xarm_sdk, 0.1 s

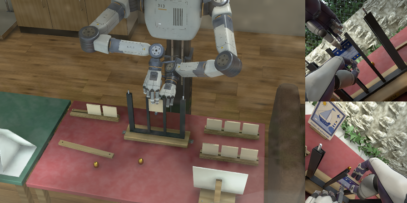R 501 -2 247, 2 -4 -100, 100 4 2, 17, tips 15 31 125, 24 62 125, 7 62 125, -10 41 61, -22 40 55. L 452 13 136, 50 -3 -87, -86 5 -50, 0, tips 33 -78 95, 28 -105 124, 5 -40 64, -10 -37 59, -22 -37 54. Base. Camera 1880 337 1419, -74 -19 -64, -22 97 -4
right.set_servo_cartesian([500.9, -2.2, 246.7, 179.0, 2.1, 92.1])
right.set_gripper_position(147)
right.move_thumb(15.2, 30.7, 124.6)
right.move_index(23.9, 62.3, 125.2)
right.move_middle(6.5, 62.5, 125.3)
right.move_ring(-10.1, 40.9, 61.3)
right.move_little(-22.0, 39.8, 54.7)
left.set_servo_cartesian([451.7, 13.4, 135.7, -149.9, -0.1, -93.7])
left.set_gripper_position(0)
left.move_thumb(32.7, -77.8, 94.7)
left.move_index(28.1, -105.0, 124.5)
left.move_middle(5.2, -40.5, 63.8)
left.move_ring(-10.1, -37.3, 59.0)
left.move_little(-22.2, -37.2, 54.5)
base.move(0.0, 0.0, 0.0)

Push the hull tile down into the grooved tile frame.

right.set_servo_cartesian([500.9, -2.2, 247.7, 179.1, 2.1, 92.1])
right.move_thumb(15.3, 30.2, 124.6)
right.move_index(23.9, 62.5, 125.2)
right.move_middle(6.0, 62.1, 125.2)
right.move_ring(-10.1, 41.6, 64.1)
right.move_little(-21.4, 39.5, 56.4)
left.set_servo_cartesian([451.7, 13.4, 135.2, -149.9, -0.1, -93.7])
left.move_thumb(33.2, -78.0, 94.3)
left.move_index(29.1, -111.0, 120.0)
left.move_middle(5.2, -40.5, 63.7)
left.move_ring(-10.1, -38.0, 58.9)
left.move_little(-21.6, -36.9, 54.9)
